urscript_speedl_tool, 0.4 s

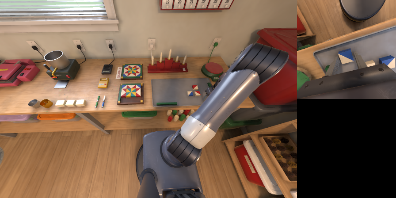R 472 659 422, 1 100 1, -100 1 -1, 48. Base. Camera 687, 0 84 54, 100 0 0

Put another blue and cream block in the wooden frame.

speedl(in_tool([-0.001, -0.001, 0.000, 0.00, 0.00, 0.00]), a=5)
rq_move(172)
set_base([0.000, 0.000, 0.000])
